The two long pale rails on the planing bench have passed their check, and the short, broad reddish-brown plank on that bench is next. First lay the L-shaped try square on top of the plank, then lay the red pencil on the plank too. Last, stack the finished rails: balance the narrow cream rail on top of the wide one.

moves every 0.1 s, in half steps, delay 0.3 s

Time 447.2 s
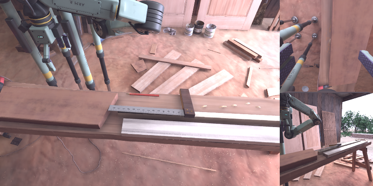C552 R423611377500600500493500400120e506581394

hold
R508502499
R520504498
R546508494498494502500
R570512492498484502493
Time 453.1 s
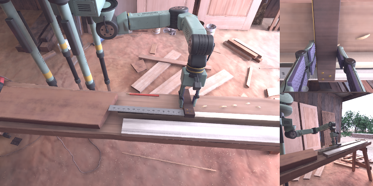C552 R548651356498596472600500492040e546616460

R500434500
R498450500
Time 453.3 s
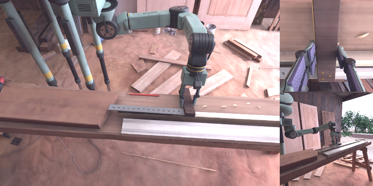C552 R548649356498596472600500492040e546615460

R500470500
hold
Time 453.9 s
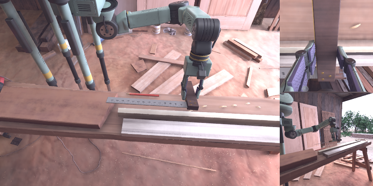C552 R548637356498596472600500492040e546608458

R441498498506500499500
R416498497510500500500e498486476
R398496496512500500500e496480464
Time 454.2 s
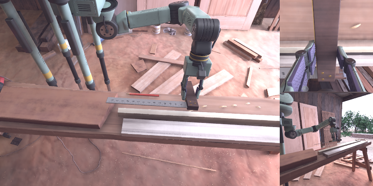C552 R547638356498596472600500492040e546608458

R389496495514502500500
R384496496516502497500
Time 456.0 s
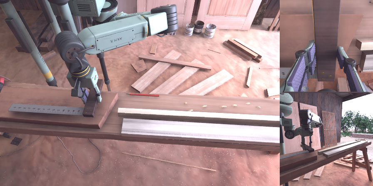C552 R451640352504600502600496491040e521589404

hold
R500500500
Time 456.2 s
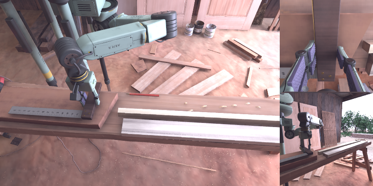C552 R449645352503600502600497491040e521592402

hold
R500502500500500500516
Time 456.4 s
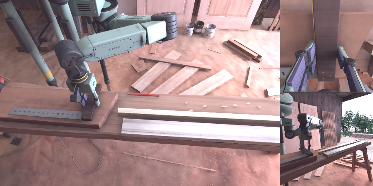C552 R449646352503600502600497491040e521593402

hold
R500500500
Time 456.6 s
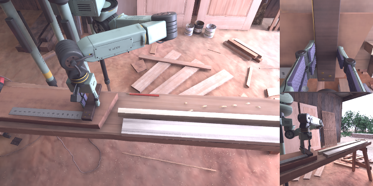C552 R449646352503600502600497491040e522593402

hold
hold
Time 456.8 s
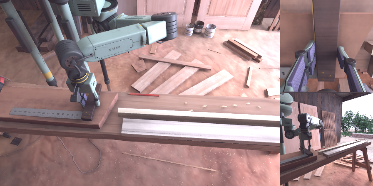C552 R449646352503600502600497491044e522593402

hold
hold
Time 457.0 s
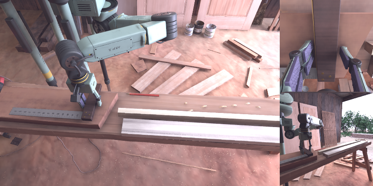C552 R449646352503600502600497491056e522593402

hold
R500488500
R502474500
R509456505500506500500
R518446507500514500500
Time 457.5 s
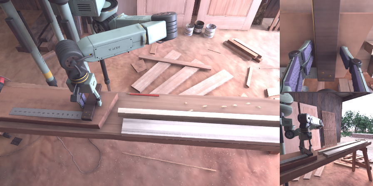C552 R449646352503600502600497491056e522593402

R530456511500524500500
R541472515500532502500
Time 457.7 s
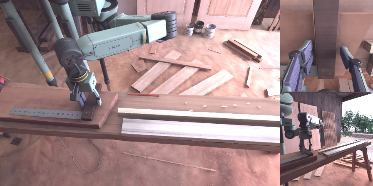C552 R449644352503600502600497491056e521592402

R546488518500536502500
R546496516500536500497
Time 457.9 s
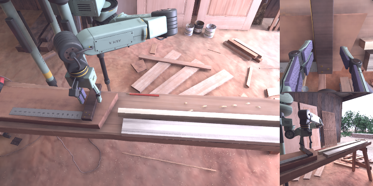C552 R451638353503600501599497486056e522590404

R546500518502538500500
R548502518502538500493e528520534
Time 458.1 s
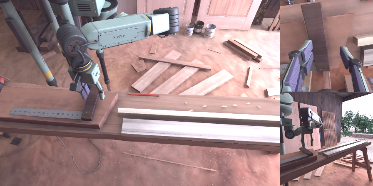C552 R455635354503600501597498475056e524590407

R548502518500536500500e527514538
R546502518500536500495e524502544
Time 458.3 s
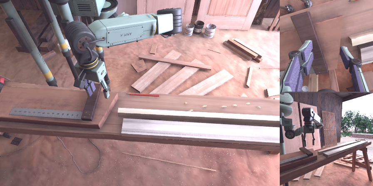C552 R460634356502600500593498463056e528593410

R546502518500538500500e521492549
R546504516502536500495e517488548
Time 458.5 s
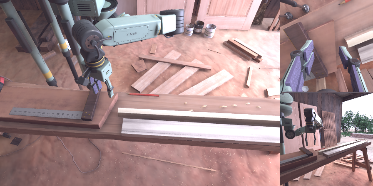C552 R465634358502600501587499450049e531595413

R546502518502536500500e518500546
R546502518500538502495e518506546
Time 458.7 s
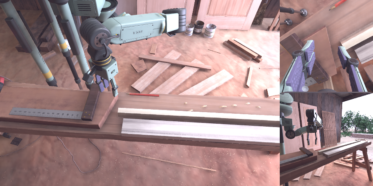C552 R470635360502600500579498439045e534596418

R546502518500538502500e518510544
R548504518500536500495e516506546
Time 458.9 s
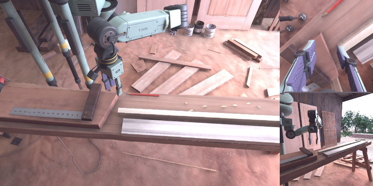C552 R474635362502600500570499429041e536595423

R548504516500536500500e513498549
R546504516500538500495e509490549
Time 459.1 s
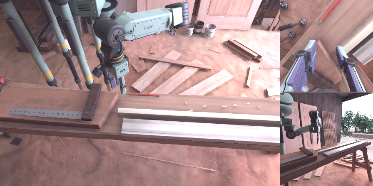C552 R479635364501600500560499420037e538595428

R546504518500538500500e510502545
R546508518500536500500e508502543
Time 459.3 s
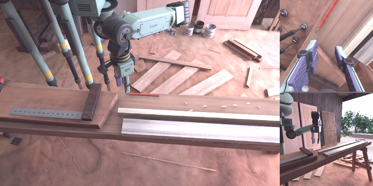C552 R484636365501600500548499413033e539596433

R546512518502538500500e508502543
R542514517502536500500e507506537
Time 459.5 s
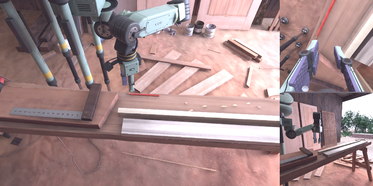C552 R489636367501600500536499407029e541595438

R539524515500536500500e507510537
R537534514500534502500e505506538
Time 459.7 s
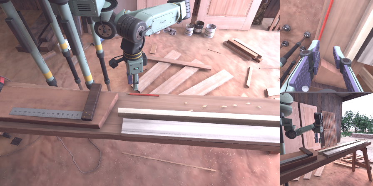C552 R494637369501600499523499403028e542596443

R522534508500522500500e505508526
R509528503500510500500e504510509
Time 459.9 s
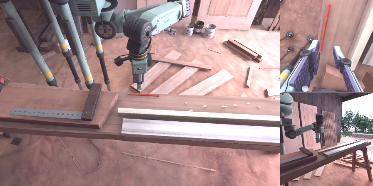C552 R498638371500600500510500401028e542597447

R500516500
hold
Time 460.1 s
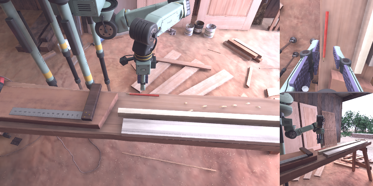C552 R502642372500600500497500400028e543598451

hold
R500500500
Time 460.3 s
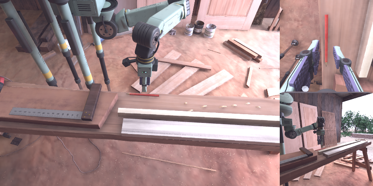C552 R503645373500600500493500400028e543599452

hold
R502508500
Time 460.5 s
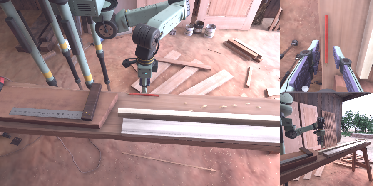C552 R503645373500600500493500400028e543599452

R502520500
R500536500
R500548500
